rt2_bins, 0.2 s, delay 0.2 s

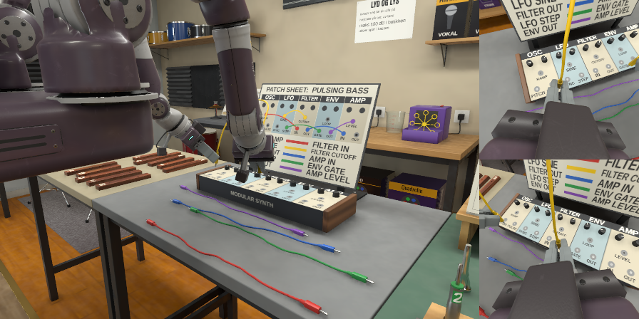R 514 -62 134, 66 38 -64, 53 -84 4, 9. L 518 123 129, 65 -25 -72, -45 -89 -9, 9. Base. Camera -130 -599 363, 71 67 -25, 68 -73 -2

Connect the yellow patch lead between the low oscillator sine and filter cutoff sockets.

0 146 135 118 132 126 126 254 145 117 118 123 125 132 255 128 128 128
